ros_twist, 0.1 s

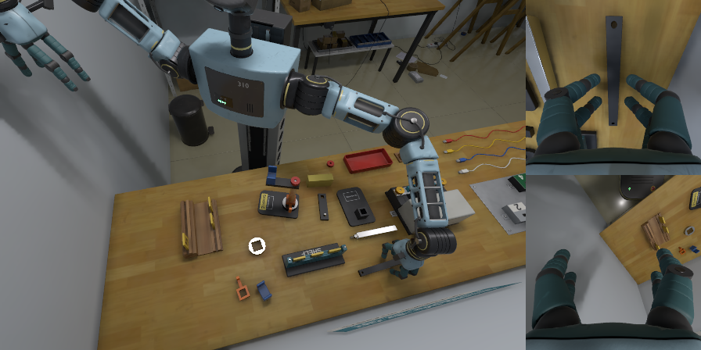R 403 -291 524, 0 0 -100, 0 100 0, 112, tips 19 -66 131, 19 66 131, -19 66 131, -19 -66 131. L 340 652 42, 0 0 -100, 79 61 0, 33, tips 18 25 131, 19 -25 131, -19 -25 131, -19 25 131. Base. Camera 679 316 860, -50 -19 -84, -37 93 1

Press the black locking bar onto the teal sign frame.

right_twist: {linear: {x: 0.000, y: 0.000, z: 0.000}, angular: {x: 0.00, y: 0.00, z: 0.00}}
right_gripper: {position: 0.112}
right_thumb: {thumb_x: 0.000, thumb_y: 0.000, thumb_z: 0.000}
right_index: {index_x: 0.000, index_y: 0.000, index_z: 0.000}
right_middle: {middle_x: 0.000, middle_y: 0.000, middle_z: 0.000}
right_ring: {ring_x: 0.000, ring_y: 0.000, ring_z: 0.000}
left_twist: {linear: {x: 0.001, y: -0.001, z: -0.070}, angular: {x: 0.00, y: 0.00, z: 0.00}}
left_gripper: {position: 0.025}
left_thumb: {thumb_x: 0.000, thumb_y: 0.000, thumb_z: 0.000}
left_index: {index_x: 0.000, index_y: 0.000, index_z: 0.000}
left_middle: {middle_x: 0.000, middle_y: 0.000, middle_z: 0.000}
left_ring: {ring_x: 0.000, ring_y: 0.000, ring_z: 0.000}
cmd_vel: {linear: {x: 0.000, y: 0.000}, angular: {z: 0.00}}
